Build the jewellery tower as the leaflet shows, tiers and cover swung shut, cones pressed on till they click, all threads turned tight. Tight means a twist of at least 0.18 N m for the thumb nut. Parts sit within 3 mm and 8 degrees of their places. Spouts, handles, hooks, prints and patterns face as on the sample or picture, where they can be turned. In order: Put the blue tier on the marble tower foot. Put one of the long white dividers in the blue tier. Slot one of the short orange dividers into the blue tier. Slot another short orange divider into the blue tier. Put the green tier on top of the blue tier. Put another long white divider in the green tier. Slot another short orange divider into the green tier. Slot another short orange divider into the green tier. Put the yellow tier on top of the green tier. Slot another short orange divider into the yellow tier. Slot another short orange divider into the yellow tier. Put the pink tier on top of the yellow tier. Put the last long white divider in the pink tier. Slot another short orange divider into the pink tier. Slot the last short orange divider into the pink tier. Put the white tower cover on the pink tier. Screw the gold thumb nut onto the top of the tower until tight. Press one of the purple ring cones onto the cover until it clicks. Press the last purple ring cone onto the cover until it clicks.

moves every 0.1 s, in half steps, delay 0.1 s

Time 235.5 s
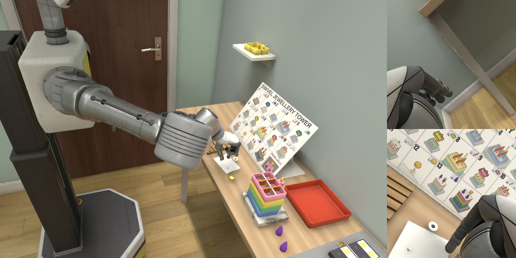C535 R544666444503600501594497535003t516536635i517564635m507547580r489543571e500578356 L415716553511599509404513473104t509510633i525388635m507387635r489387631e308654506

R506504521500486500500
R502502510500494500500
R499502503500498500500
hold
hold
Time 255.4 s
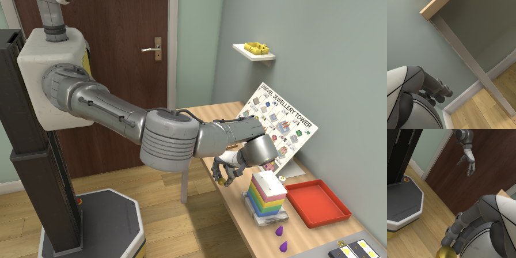C535 R537661408500600500438500578021t515530634i526568635m507567635r489547560e492571348 L415713553511599509404513473104t509510633i525388635m507387635r489387631e308651506

R498450501t500516496e500458500 L498454501e500458500
R498442501t500516496e497454499 L498446501e498454501
R496448501t500516496e500454500 L498450501e500456500
R496450501t500516496e501456502 L496454501e500458500
R498456501t500516495e501460502 L498460501e500460500
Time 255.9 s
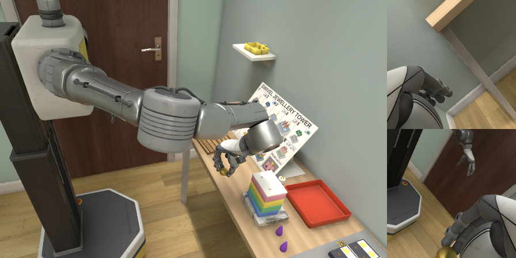C535 R536648408500600500438500578021t515530634i526568635m507567635r489547560e492560347 L415700553511599509404513473104t509510633i525388635m507387635r489387631e308640507

R498456501t500516495e501460502 L498458501e500460500
R498460501t500516495e503462501 L498460501e500460500
R498458501t500516496e501462502 L498460501e500460500
R496458501t500516496e501460502 L498460501e502460499
R496456501t500516496e501458502 L498458501e500460500
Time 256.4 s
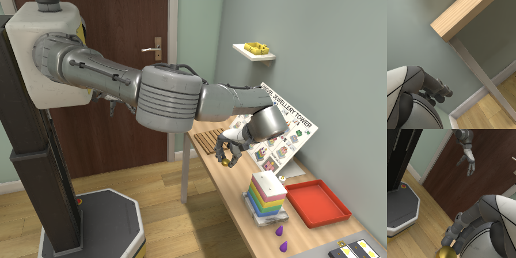C535 R537637407500600500438500578021t515530634i526568635m507567635r489547560e492549347 L415689553511599509404513473104t509510633i525388635m507387635r489387631e308629507

R498458501t500516496e501462502 L498460501e500460500
R498456501t500516495e501462502 L498458501e500460500
R496458501t500516495e503462501 L498462501e502460499
R496456501t500516495e501458502 L498458501e500458500
R496456501t499516496e503458501 L499458503e500458500
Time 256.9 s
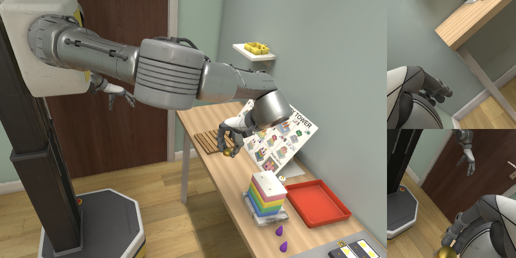C535 R536626407500600500438500578021t515530634i526568635m507567635r489547560e492538347 L415678552511599509404513473104t509510633i525388635m507387635r489387631e308618506

R498456501t499516496e503458501 L496458501e500458500
R498456501t499516496e503460501 L496460501e500460500
R499456503t499516495e501462502 L498460501e500462500
R496458501t499516495e501462502 L498460501e502462499
R496462501t499516495e503462501 L498462501e502460499
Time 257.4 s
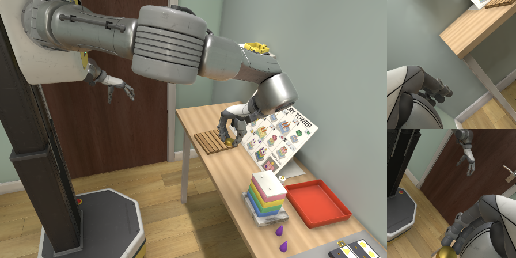C535 R537615408500600500438500578021t515530634i526568635m507567635r489547560e492527347 L415667553511599509404513473104t509510633i525388635m507387635r489387631e308607507

R496468501t499516496e503464503 L498470501e504460499
R498476501t499516496e504474505 L498480501e504472499
Rt499516496 L496490501e502488499
Rt499516495
Rt499516495
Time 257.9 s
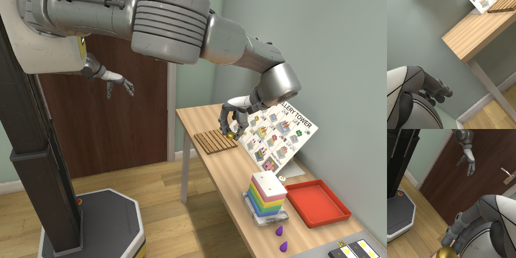C535 R537610407500600500438500578021t515530634i526568635m507567635r489547560e492519348 L415662553511599509404513473104t509510633i525388635m507387635r489387631e308599506

Rt499516495
Rt499516496
Rt499516496
R497496503t499516496 B504495500
Rt499516496 B514486500
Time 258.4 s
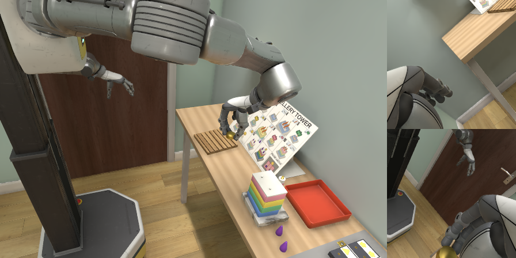C535 R537610407500600500438500578021t515530634i526568635m507567635r489547560e492519348 L415662553511599509404513473104t509510633i525388635m507387635r489387631e308599506

Rt499516495 L502498499 B525475500
Rt499516495m500493497 B534466500
Rt499516495 B539461500
Rt499516496 B539461500
Rt499516496 B534466500
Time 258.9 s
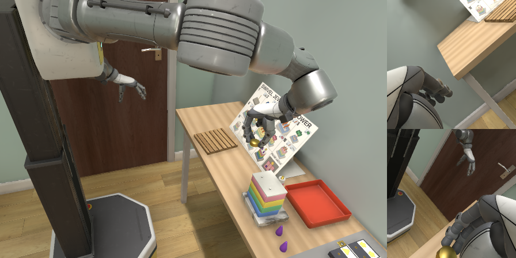C535 R557610397500600500438500578021t515530634i526568635m507567635r489547560e510519339 L435662542511599509404513473104t509510633i525388635m507387635r489387631e326599498

Rt499516496 B526474500
Rt499516496 B515485500
R485488506499498498500t499516495
Rt499516495
Rt499516495
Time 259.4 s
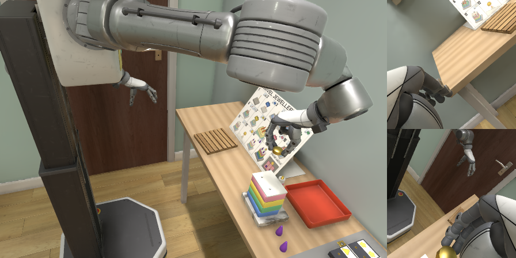C535 R568609391500600500437500578021t515530634i526568635m507567635r489547560e524518331 L447662536510599509404513473104t509510633i525388635m507387635r489387631e340598490

Rt499516496
Rt499516496
Rt498516496
Rt498516496
Rt498516495
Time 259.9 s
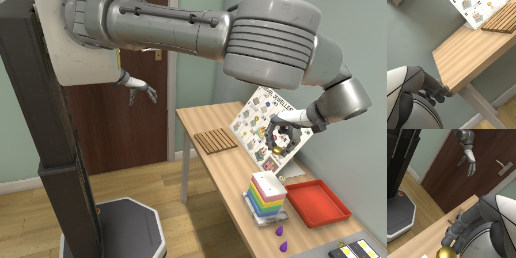C535 R569610391500600500437500578021t515530634i526568635m507567635r489547560e524519332 L447662536510599509404512473104t509510633i525388635m507387635r489387631e340599490

Rt498516495
Rt498516495
Rt498516496 Lt500498501i500498499
Rt498516496 Lt503481504i501489496m500492499r500497499
Rt498516496 Lt509442502i502473486m499480496r498487496
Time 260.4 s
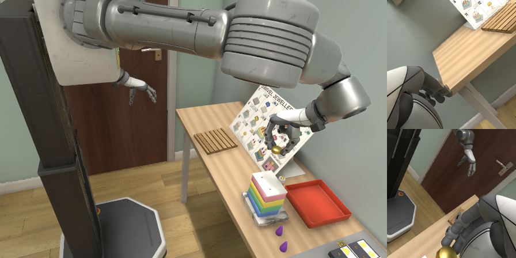C535 R568609391500600500437500578021t515530634i526568635m507567635r489547560e524519332 L446662537511599509404513473104t509508634i525387635m507387635r489387631e340599490

Rt498516495 Lt516410485i503467479m499464488r496478491
Rt498516495 Lt518408466i503472478m498458478r494469482
Rt498516495 Lt513440467i502484485r494471480
Rt498516496 Lm499484487r496481485
Rt498516496 Lt502491491m500498498r499495496
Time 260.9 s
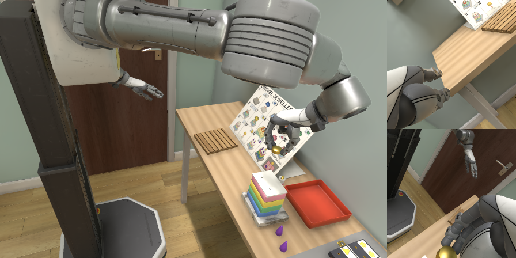C535 R568609391500600500437500578021t515530634i526568635m507567635r489547560e524519332 L446662537511599509404513473041t529402608i528351612m505338614r482349611e340599490

Rt498516496 Lt501498497i501503502m500523516r500510508
Rt498516496 Lt499504500i503512510m500584520r503556523
Rt498516495 Lt498513500i503524516m501614479r507602497
Rt498516495 Lt498514500i502519512m501590440r507598453
Rt498516495 Lt498514502i501512506m501538439r501555436
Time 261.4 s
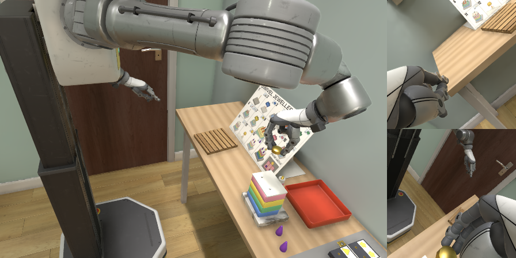C535 R568609391500600500437500578021t515530634i526568635m507567635r489547560e524519332 L447662537511599509404513473000t529405603i531371627m505440617r491429624e340599490

Rt498516496 Lt499506500i500504501r499513457
Rt498516496 Lt500502499i500505501r502499484
Rt498516496 Lt500501499i500500499r501499494
R501504504t498516496 L506500493500502500500t500501500i501497498m500500498
R509518507t498516495 L522500479499506498500i501495497e507510517
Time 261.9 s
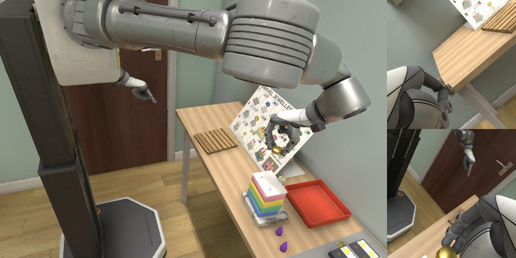C535 R568609391500600500437500578021t515530634i526568635m507567635r489547560e524519332 L447662536511599509404513474000t527415603i530386634m506456571r489459564e340599490

R522540511t498516495 L542502460497510499500t500500499i501496497e510516537
R536560514t498516495 L563504441495514498500i500496497e523528541
R543572517t498516496 L575504429495518498500i500496497e540538525
R543578517t498516496 L579504423495518498500t500500499i500496497e550544523
R538568515t498516496 L579502421495518498500i501496497e554546532
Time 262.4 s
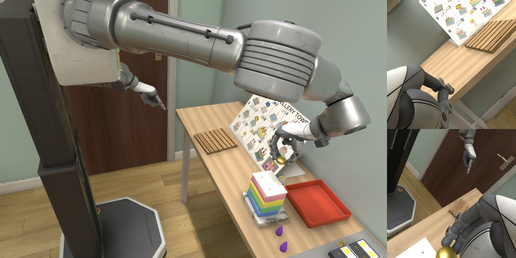C535 R577624395499600500437499578021t515530634i526568635m507567635r489547560e531528340 L462662522512599505402513485000t527415603i530385634m505456571r489459563e346605496

R526550511t498516496m500493498 L577502422495520498500i501496497e559546530
R514526509t498516495 L577502422495520498500i501496497e568546540
R505512507t498516495 L577502422494520496500i501496497e575544537
Rt498516495 L579504423492520497500i500496497e582544538
R498498501t497513496i498493498m500494497 L579504423493520499500i500496497e589542540
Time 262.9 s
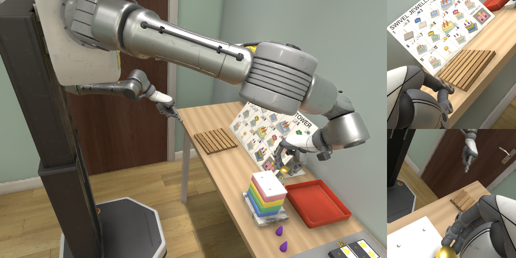C535 R583634397500600500437500578021t515530634i526568635m507568636r489547560e536538348 L483664500514599499401515502000t527415603i531385634m505456571r489459563e362617504

Rt497511497i499494498m500495498 L581502423495518498500i500496497e598538545
Rt497511497 L581502423495518498500i501496497e603532543
Rt497511497 L581502423493520499500i501496497e609528541
Rt497511497 L579502423493520499500i501496497e615522540
Rt497511497 L579502423493520499500e624514546
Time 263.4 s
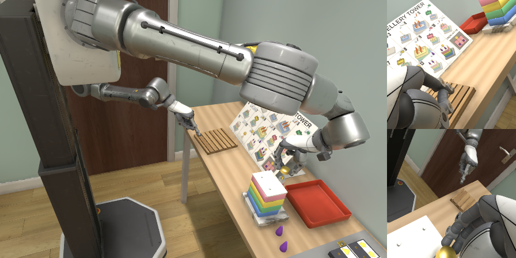C535 R583634397500600500437500578022t515530634i526568635m507568636r489547560e536537348 L505665479514599492403516518000t527415603i531385634m505456571r489459563e388626513

Rt497511497 L579502423494520500500i500496497e630504545
Rt497512497i499495499 L579502423494518500500i500496497e639494546
Rt497512497 L581502423493518499500i500496497e639486535
Rt497511497 L582502424493520499500i501496497
Rt497511497 L582502424492520501500i501496497
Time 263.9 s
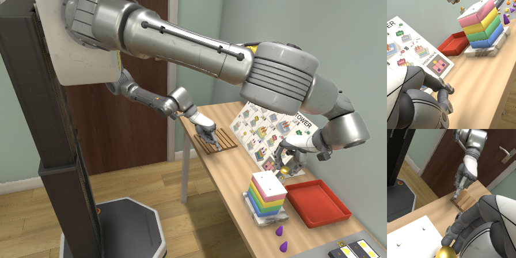C535 R583634397500600500437500578022t515530634i526568635m507568636r489547560e536537348 L527666458512598486407516534000t527415603i530385634m505456571r489459563e422627523

Rt497512497 L581500423492518501500i501496497
Rt497512497i498494498 L581500423494518500500
Rt498512497m499494498 L580500421493520499500i500496497
Rt498513497 L581500423493518499500i500496497
Rt498513497 L571498431494516500500i500496497e601450457
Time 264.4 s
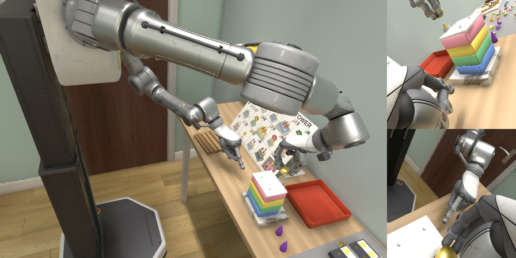C535 R583634397500600500437500578022t515530634i525568635m507568636r489547560e536537348 L549667436508598480415517549000t527415603i530385634m505456571r489459563e451620514

Rt498513497 L556496446494512500500i501496497e590448473
Rt497512497 L536496466496508500500i501496497e565458485
Rt497512497 L515496488i501496497e531478492
Rt497512496 L502496499i501496497e511492496
Rt497512496
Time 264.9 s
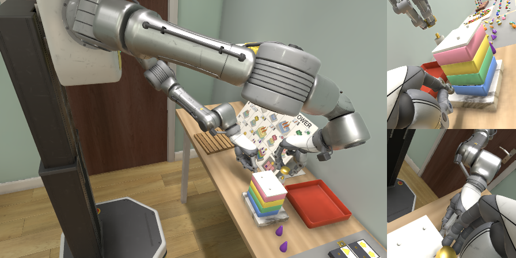C535 R583634397500600500437500578022t515530634i525568635m507568636r489547560e536537348 L560668426506597477419518556000t527415603i531385634m505456571r489459563e470610508

Rt497512497 Li500496497
Rt497512497 Li500496497
Rt497512497 Li500496497
R498498501t497513497 Li501496497
Rt497513497 L496498501i501496497
Rt497512497 Li501496497
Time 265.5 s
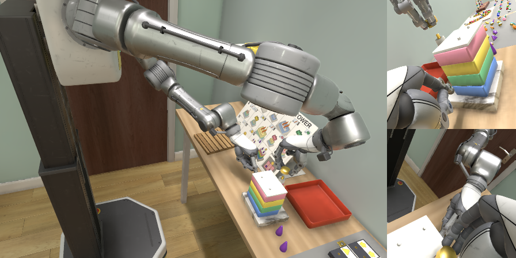C535 R583634397500600500437500578022t515530634i525568635m507567636r489547560e536537348 L560667426506597476419518555000t527415603i531385634m505456571r489459563e470610508

Rt497512497 Li500496497
Rt497512497 Li500496497
R498500501t497512497 L498500501i500496497
R496508501t496512497 L498512494i501496497e512492493
R496516501t496512497 L499526487i501496497e521486487
R496520501t496512497 L500534485i501496497e522484480
R498518501t496513497 L500538485e520484475
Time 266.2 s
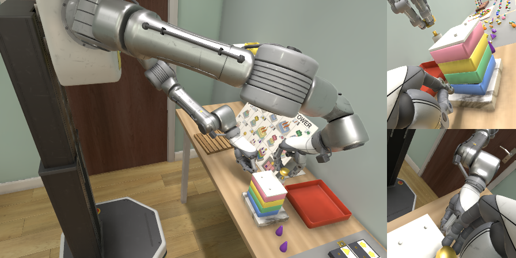C535 R583636397500600500437500578022t515530634i525568635m507567636r489547560e536539348 L560671424506597476419518555000t527415603i531385634m505456571r489459563e471609507

R496516501t496513497 L500532489i500496497e516486476
R496512501t496513497 L497524499i500496497e510490483
R496506501t496512496i500494498 L496518501i500496497e510492487
Rt496513497 L496518501i501497497e509492486
Rt496514496 L498516501i500497497
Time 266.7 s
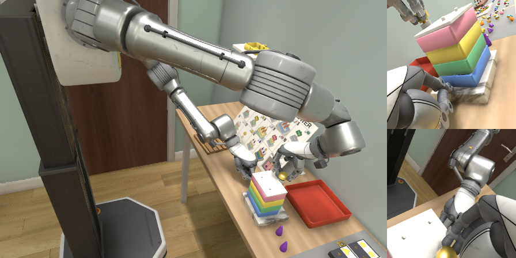C535 R583641397500600500437500578022t515530634i525568635m507567636r489547560e537541350 L561678422507597476419519555000t527415602i531383633m505456571r489459563e474607503

R498500501498500501500t496517496i499494499m500494498
Rt497518495 L497508499i499501499
Rt497517495
R496500501t497520493i498492497m500492496r500499500
Rt499534487i497485495m499485493r500499501e494522496 Li499505501
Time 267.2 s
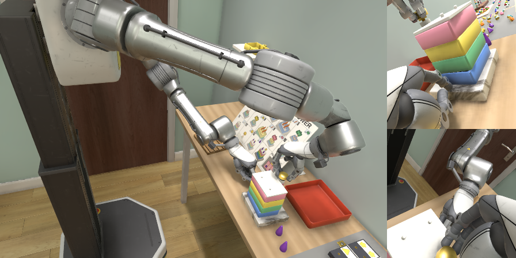C535 R583641397500600500437500578021t515530634i526567635m507567635r489547560e537542350 L561680422507596475419521555000t527415602i532379629m505456571r489459563e474607502

Rt502543480i497480492m499480490e486542486 Li498506502
R496500501t502544480i497480492e480554482
Rt502544479i496479492m499480490r500500499e476558484 Li499504502
Rt502544479e479560491 Li499504502
Rt502544479e479560496 Li499505503
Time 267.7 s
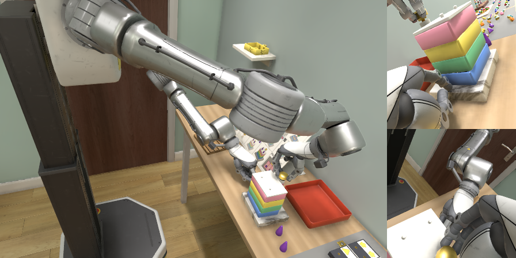C535 R583641397500600500437500578019t515530634i526566635m506566635r489546561e533551346 L561679422508596475419521555000t527415602i531380629m505456571r489459563e474607503

Rt502544479i497479491m501480490e478562500 Li499506503
Rt502544479e478564504 Li499507503
Rt502544478r500501500e478566511 Li499504502
Rt501544479e479566517
R497498503t501544479e479568523 Li499504503
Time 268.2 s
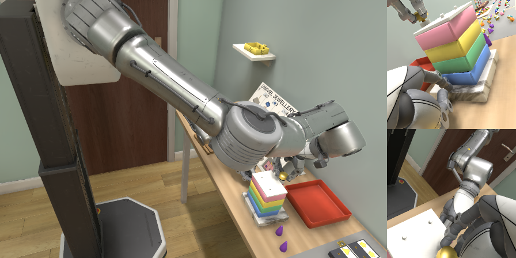C535 R583641396500600500437500578018t515531634i527565635m504565635r489546560e526567345 L561679422508596475419521555000t527415602i531380630m505456571r489459563e474607502

Rt501544479e480568530 Li499505503
R497500503499502498500t500536485i496484494m502483492e481564533
R497500503500520500500t499515496i498494498m501494498e477546513 Li499504502
R497500503500542500500t500499500i500501500m499500500
R498500501500566500500m498500500
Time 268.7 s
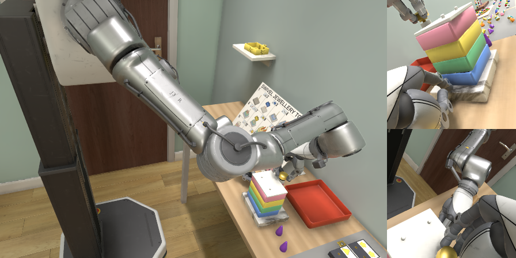C535 R583641397500600500442500581019t515530634i527565635m506566635r489547560e520582349 L561679422508596474419521555000t527415602i532380631m505456571r489459563e474607503

R500500500499584498500 Li498505502
R500500500500588500500
R498498501500586500500t501506500i498499500m503499500r500496511e431538467
R498498501501578497500t501512498i498496499m503496498r500497509 Li499505501
R499498503501576497500t502518496i497492498m502493497r500499504
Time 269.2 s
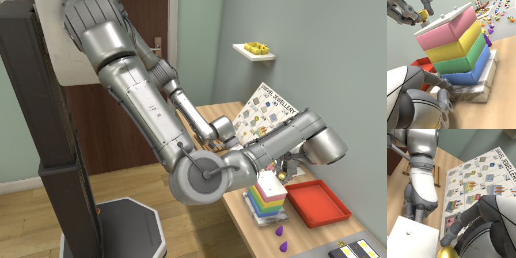C535 R583641397499600499508501600023t515528634i527567635m504567636r489546562e505590339 L561679422508596474419521555000t527415602i531380631m505456571r489459563e474607503

R499498503499576498500t502517496m500491496r500500497
R498498501499578498500t501514496i499494498m500492496r500500497e448550514
R498498501501582497500t501511497i499495498m500494497r500500497
R500498500501590497500t501509498i500496499m500495498r500501497
R500496500499596498500t501508498i499496499e459572581
